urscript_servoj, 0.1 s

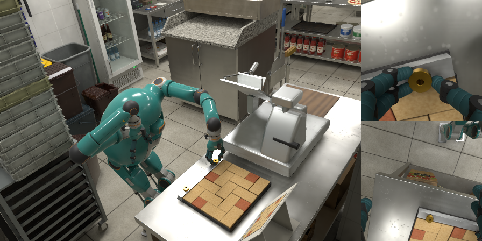R joints 134 118 -66 128 131 -115 -40, 271 -359 262, 0 0 -100, 0 100 0, 126, tips 0 -75 146, 12 74 147, -12 74 147. L joints 119 14 -75 52 -87 92 116, 550 -110 54, 0 0 -100, 61 80 0, 22, tips 0 20 145, 12 -19 147, -12 -19 146. Torso joints 402. Base. Camera 1007 -1303 1190, -39 73 -56, 91 40 -12
servoj([2.3390, 2.0511, -1.1442, 2.2328, 2.2888, -2.0070, -0.6997]) # right
rq_move(0) # right
set_thumb([0.000, -0.075, 0.146]) # right
set_index([0.012, 0.074, 0.147]) # right
set_middle([-0.012, 0.074, 0.147]) # right
servoj([2.0834, 0.2514, -1.3007, 0.9143, -1.5202, 1.6013, 2.0271]) # left
rq_move(210) # left
set_thumb([0.000, 0.020, 0.145]) # left
set_index([0.012, -0.019, 0.147]) # left
set_middle([-0.012, -0.019, 0.146]) # left
set_torso([0.402])
set_base([0.000, 0.000, 0.0000])

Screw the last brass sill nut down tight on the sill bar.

servoj([2.3394, 2.0509, -1.1437, 2.2335, 2.2895, -2.0071, -0.6986]) # right
servoj([2.0816, 0.2515, -1.2969, 0.9159, -1.5244, 1.6036, 1.5315]) # left
rq_move(240) # left
set_thumb([0.000, 0.011, 0.142]) # left
set_index([0.012, -0.013, 0.145]) # left
set_middle([-0.012, -0.012, 0.144]) # left
set_base([0.000, 0.000, 0.0001])
